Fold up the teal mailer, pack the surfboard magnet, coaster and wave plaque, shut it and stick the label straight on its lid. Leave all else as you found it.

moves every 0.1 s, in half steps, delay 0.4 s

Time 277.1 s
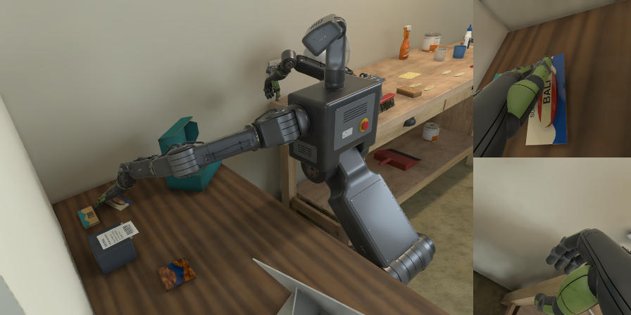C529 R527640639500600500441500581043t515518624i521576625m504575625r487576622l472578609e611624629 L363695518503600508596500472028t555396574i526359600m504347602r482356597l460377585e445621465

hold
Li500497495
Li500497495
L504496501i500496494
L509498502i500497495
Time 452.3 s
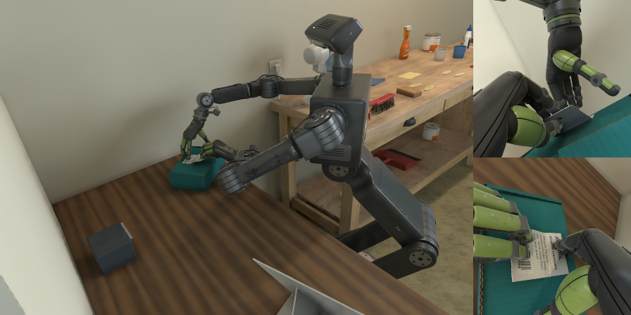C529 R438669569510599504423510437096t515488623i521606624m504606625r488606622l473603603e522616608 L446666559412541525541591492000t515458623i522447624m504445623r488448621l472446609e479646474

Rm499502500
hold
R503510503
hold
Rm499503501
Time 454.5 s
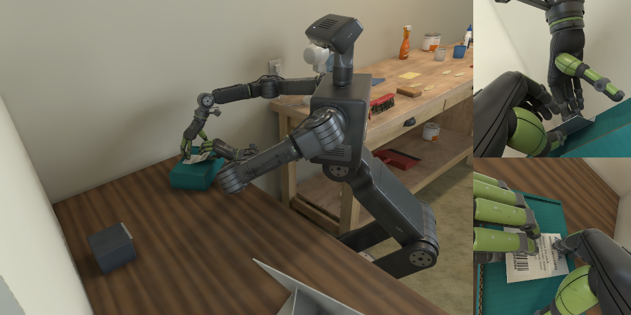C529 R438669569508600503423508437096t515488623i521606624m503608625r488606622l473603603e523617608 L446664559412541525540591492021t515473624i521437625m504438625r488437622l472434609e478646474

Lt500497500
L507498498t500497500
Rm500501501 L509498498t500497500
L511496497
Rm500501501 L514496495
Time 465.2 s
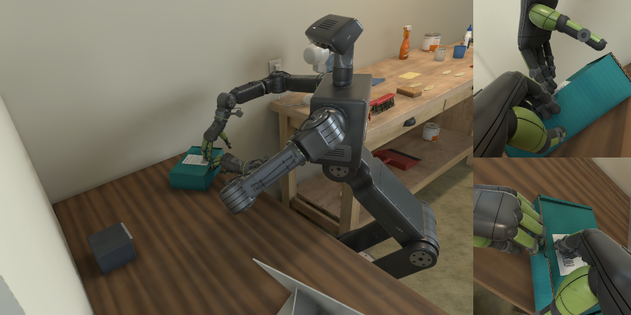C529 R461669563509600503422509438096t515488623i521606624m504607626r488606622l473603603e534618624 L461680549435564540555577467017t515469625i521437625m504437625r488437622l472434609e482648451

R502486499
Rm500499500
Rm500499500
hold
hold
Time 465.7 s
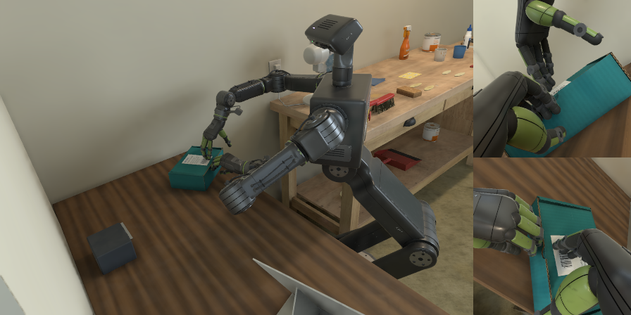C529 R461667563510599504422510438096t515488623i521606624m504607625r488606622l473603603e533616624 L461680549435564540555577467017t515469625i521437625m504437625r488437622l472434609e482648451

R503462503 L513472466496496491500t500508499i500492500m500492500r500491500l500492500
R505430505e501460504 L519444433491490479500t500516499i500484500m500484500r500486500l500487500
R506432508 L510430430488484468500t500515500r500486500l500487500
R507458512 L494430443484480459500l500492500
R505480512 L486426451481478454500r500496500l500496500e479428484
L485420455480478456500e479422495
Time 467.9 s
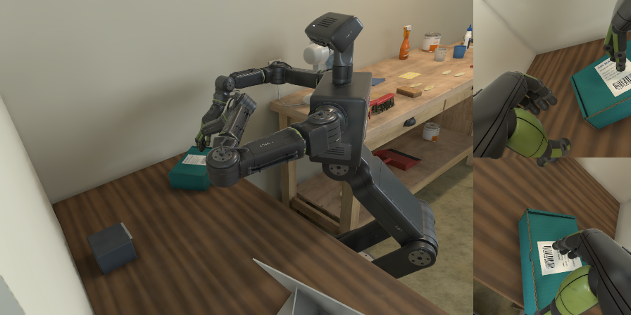C529 R461650565510599504422510438096t515488623i521606624m504606625r488606622l473603603e534604625 L459638522480598505595520478049t515485625i521421625m504421625r488421622l472419609e476611441

R504460499e499462498 L502460500e500460498
R504458499e498460500 L504456501e500458500
R502464500e498462500 L504464501e500462498
R502480500e498476500 L504480501e500476498
hold
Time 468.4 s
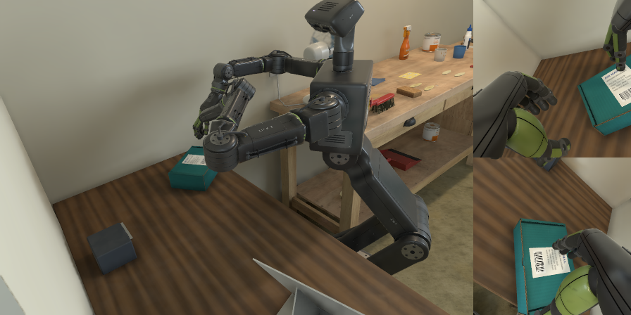C529 R461638565510599504422510438096t515488623i521606624m504606625r488606622l473603603e534592625 L459626522480598505595520478049t515485625i521421625m504421625r488421622l472419609e476599441

R504500501
hold
hold
hold
B499500504
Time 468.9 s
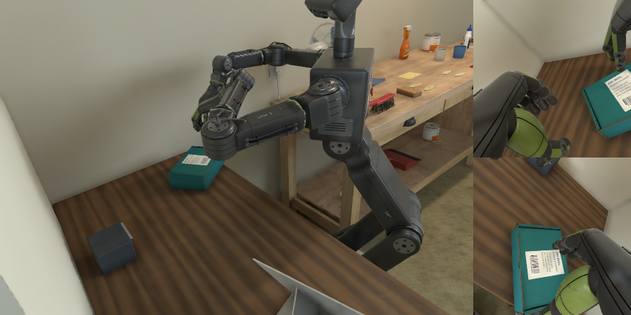C529 R461632565510599504422510438096t515488623i521606624m504606625r488606622l473603603e534587625 L459620522480598505595520478049t515485625i521421625m504421625r488421622l472419609e476593440

B497499516
B495498532
B492498547
B490497558
B489497566
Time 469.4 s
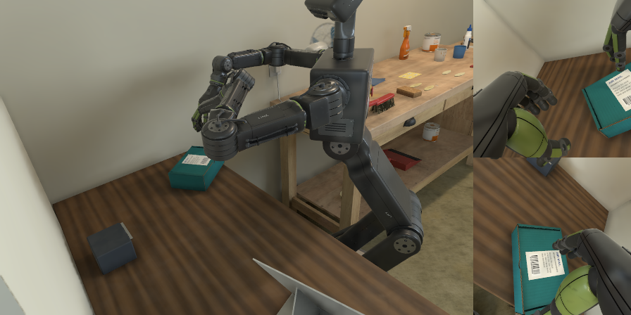C529 R461632563510599504424510436096t515488623i521606624m504606625r488606622l473603603e533587625 L460620520480598504596520479049t515485625i521421625m504421625r488421622l472419609e478593438

B489496570
B489496570
B489496567
B490497559
B492498548
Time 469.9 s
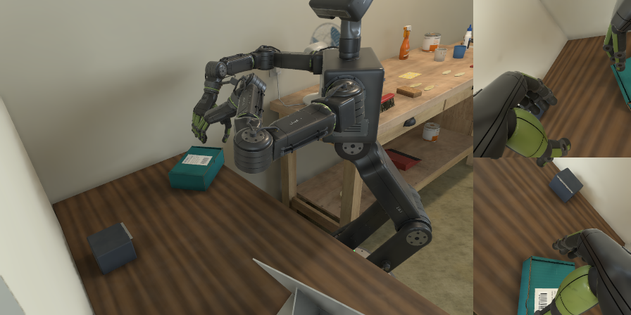C529 R459632538509599506437510423096t515488623i521606624m504606625r488606622l473603603e520587615 L467620496479598501598521498049t515485625i521421625m504421625r488421622l472419609e496593422

B494499534
B497499518
hold
hold
hold
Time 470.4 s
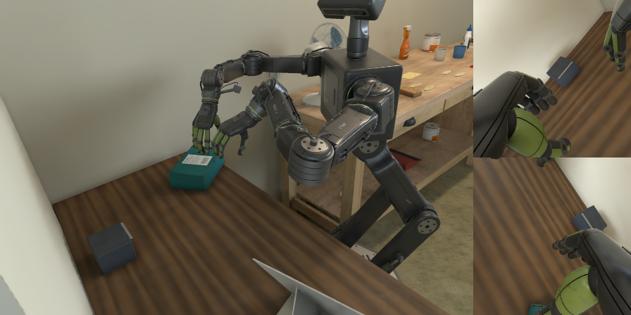C529 R463632510507599508457510410096t515488623i521606624m504606625r488606622l473603603e503587596 L480620470480598496596521521049t515485625i521421625m504421625r488421622l472419609e530593404

hold
hold
L513494454504492495500
L522490406505486491500
L527488384506484490500
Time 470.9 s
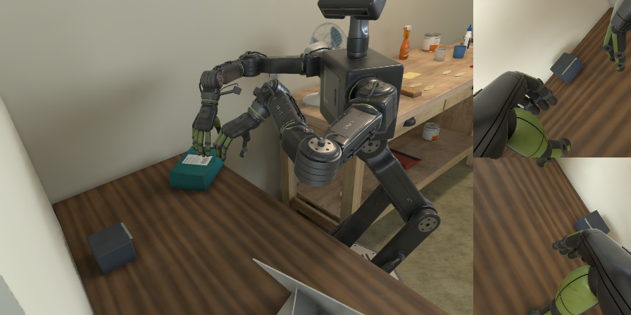C529 R463632509508599508457510410096t515488623i521606624m504606625r488606622l473603603e503587596 L480620470480598496596520521049t515485625i521421625m504421625r488421622l472419609e531593404

L526488383508482488500
L525488387508482488500
L523488389506482490500
L525486390506482490500
L526488389506482490500
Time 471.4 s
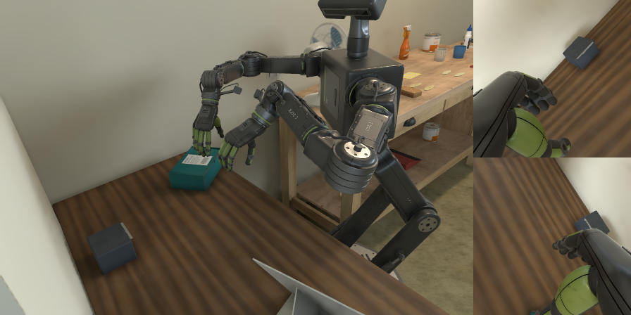C529 R463632509507599508457510410096t515488623i521606624m504606625r488606622l473603603e503587596 L485618450487599498594513532049t515485625i521421625m504421625r488421622l473419609e545592393

L525488387506482490500
L525488387506484490500
L525488387506484490500
L526488389506482490500
L526488389506482490500
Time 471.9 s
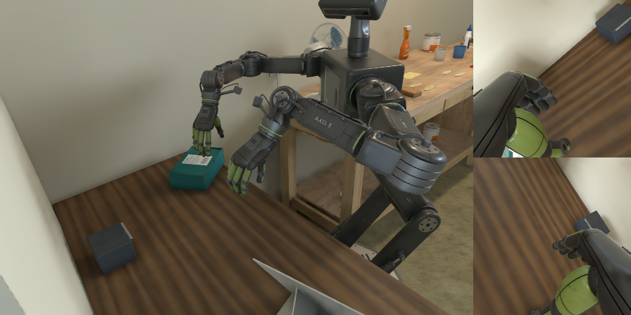C529 R463632509507599508457510410096t515488623i521606624m504606625r488606622l473603603e503587596 L492616416498600505587499549049t515485625i521421625m504421625r488421622l473419609e576588383

L526488389506482490500
L525488390505482488500
L526488389505482488500
L526490389506482490500
L526490389506484490500
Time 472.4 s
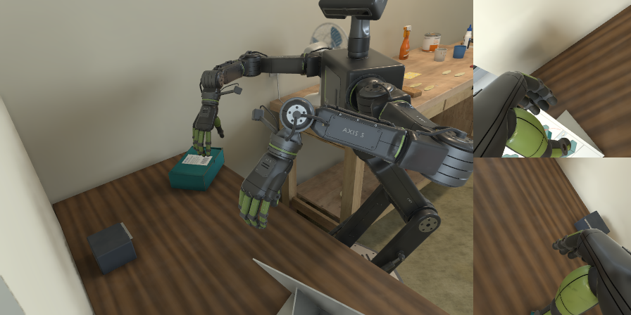C529 R463632509507599508457510410096t515488623i521606624m504606625r488606622l473603603e503587596 L498614389506599512579488560049t515485625i521421625m504421625r488421622l473419609e587586383

L525490390505484488500
L529490391503484490500
L547500401504486493500
L565510414502490494500
L576514436498494496500
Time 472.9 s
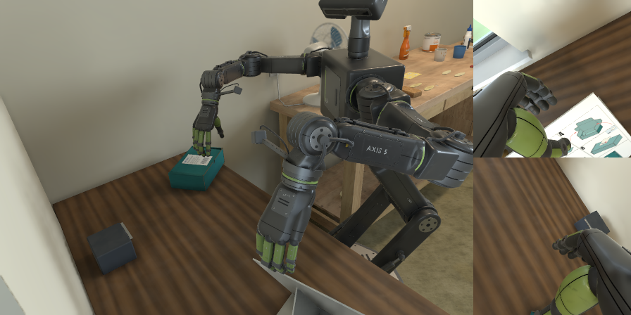C529 R463632509507599508457510410096t515488623i521606624m504606625r488606622l473603603e503587596 L505611358514597520566475571049t515485625i521421625m504421625r488421622l472419609e585586383

L574518456
L559514474
L539508485500500500500
L517502496e506504500
Le498506499
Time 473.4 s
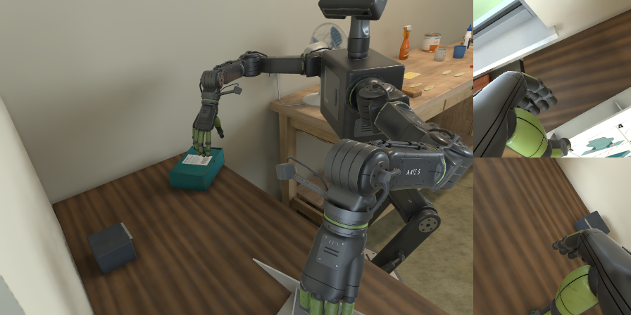C529 R463632509507599508457510410096t515488623i521606624m504606625r488606622l473603603e503587596 L520614335518595525558469576049t515485625i521421625m504421625r488421622l472419609e583586383

hold
hold
L508512509t500494500i500505500m500505500r500505500l500504500
L513526516
L516532519t500494500i500505500r500505500l500504500e533500502
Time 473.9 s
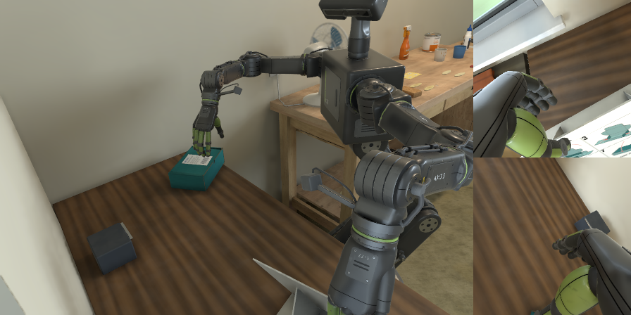C529 R463632509507599508457510410096t515488623i521606624m504606625r488606622l473603603e503587596 L527616331518595525558469576049t515485625i521421625m504421625r488421622l473419609e589585383

L514532517t500499500i499500500m500499500r500504500l500504500
L513532519t500490498i500505499m500502500
L513532519t500499500i500502500m500503500
L514530517t500490498i500506500
L514528517t500503501i500500501
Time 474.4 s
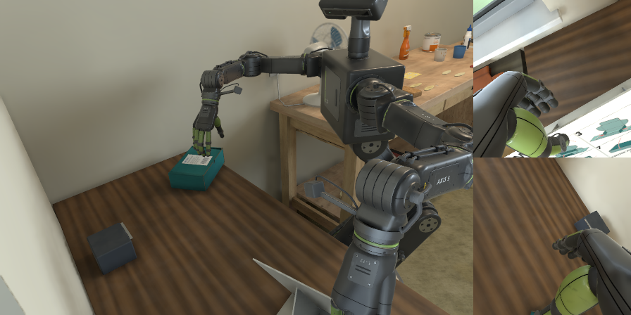C529 R463632509507599508457510410096t515488623i521606624m504606625r488606622l473603603e503587596 L529622334519595525557469576039t515480625i521426625m504426625r488426622l473423609e594585384

L509516511
hold
hold
hold
L502496504
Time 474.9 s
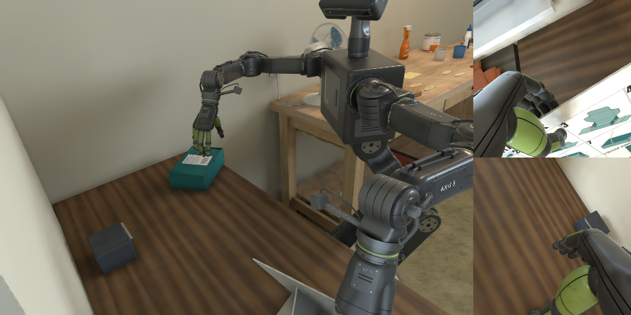C529 R463632509507599508457510410096t515488623i521606624m504606625r488606622l473603603e503587596 L532631338519595525558469576030t515474624i521430625m504428625r488428622l473425609e602584385

Lt500494500i500506500m500504501r500505500l500504500
hold
Lt500494500i500507500m500505500r500506500l500504500
Lt500495500i500507500m500506500r500506500l500505500
Lt500495500i500506500m500506500r500506500l500505500
Lt499495500i500507500m500506500r500506500l500505500
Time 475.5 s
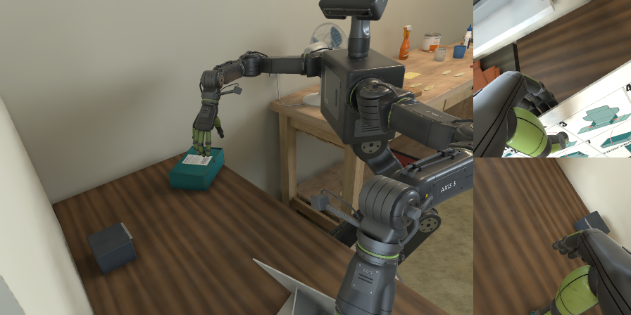C529 R463632509507599508457510410096t515488623i521606624m504606625r488606622l473603603e503587596 L532631338518595525558469576029t515475625i521432626m504430626r488431622l473427609e602584385

Lt499495500i500507500m500506500r500506500l500506500
Lt500495500i500507500m500506500r500506500l500506500
Lt500495499i500507499m500506499r500506500l500506500
Lt500494499m500506499r500506500l500506500
Lt500495500i500503499m500506500l500506500
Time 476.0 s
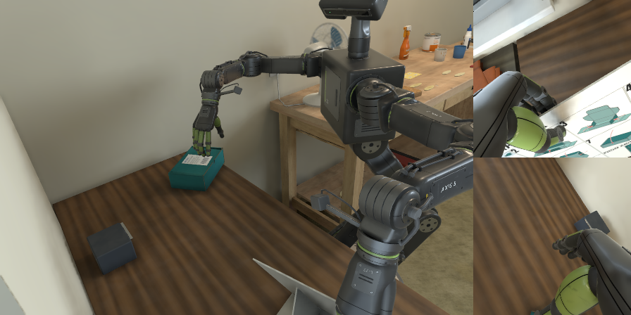C529 R463632509507599508457510410096t515488623i521606624m504606625r488606622l473603603e503587596 L532631338518595525558469576011t515467625i521442626m504439626r488440622l473435610e602584385

Lt500497499i500504499m500500499r500502499l500509500
Lt501487495i499508497m500501498r500503498
Lt503478490i499512495m500503497r500504498l501503499
Lt503474488i499512494m500504498r500503499l502504498
Lt503475489i499513494m500504498
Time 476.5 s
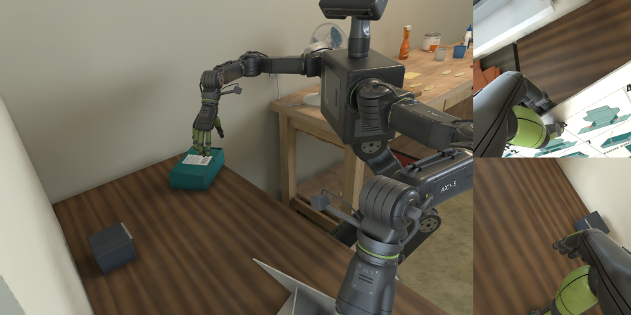C529 R463632509507599508457510410096t515488623i521606624m504606625r488606622l473603603e503587596 L532631338518595525558469576000t515463625i521447626m504447626r487446623l472443610e602584385

Lr501503499l502503499
hold
hold
hold
hold
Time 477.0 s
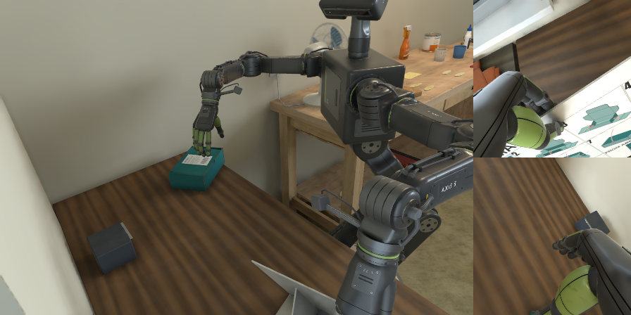C529 R463632509507599508457510410096t515488623i521606624m504606625r488606622l473603603e503587596 L532631338519595525558469575000t515461624i522449625m504448624r487448622l472446610e602584385

hold
hold
hold
hold
hold
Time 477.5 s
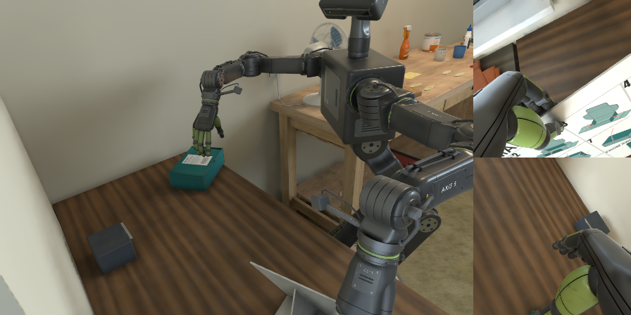C529 R463632509507599508457510410096t515488623i521606624m504606625r488606622l473603603e503587596 L532631338518595525558469575000t515461624i523449625m504448624r488448622l472447610e602584385

L502496504
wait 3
L503490503
L502484504
L498480512t502477490i497515494m501504499l502502499
L495482522499502502500
L490486536499506502500
L486490551500508500500
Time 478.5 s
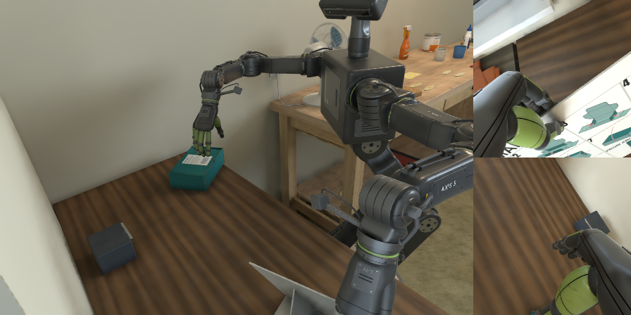C529 R463632509507599508457510410096t515488623i521606624m504606625r488606622l473603603e503587596 L532630338518595525558469575000t516461624i523449626m504448624r488448622l473447610e602584385

L481492568500510497500
L475496581500512500500
L473498587500512500500e503506500
L473498590500512500500i497515493m500504498l500499500
L472498589500514500500
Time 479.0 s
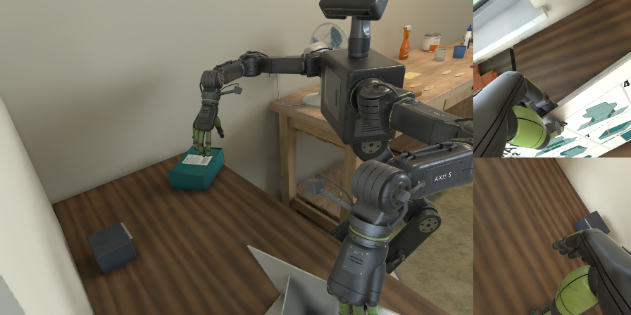C529 R463632509507599508457510410096t515488623i521606624m504606625r488606622l473603603e503587596 L530628345519595524561470573000t516461624i523449626m505448624r488448622l474448609e604583386

L473498587501514498500
L473496587503514500500
L473496587502512501500
L475496589500512500500
L475498589501514498500
